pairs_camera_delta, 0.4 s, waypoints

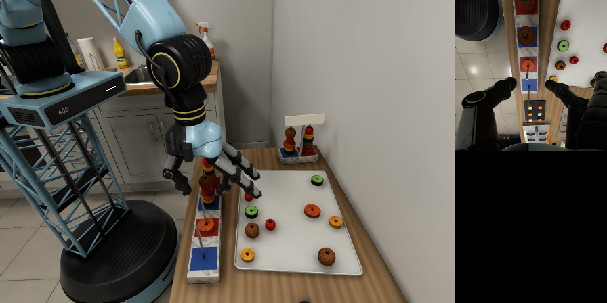R -57 83 547, 8 83 56, 99 -2 -10, 57, tips 0 -41 176, 30 120 160, 0 39 178, -30 121 160. Camera 546, -7 -83 -56

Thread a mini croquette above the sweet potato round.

position x=+63 y=-4 z=-8 rotation rx=+1.4 ry=+14.7 rz=+10.6 grip=+1 thumb thumb_x=+0 thumb_y=+0 thumb_z=+0 index index_x=+0 index_y=+3 index_z=-3 middle middle_x=+0 middle_y=+0 middle_z=+0 ring ring_x=+0 ring_y=+4 ring_z=-3
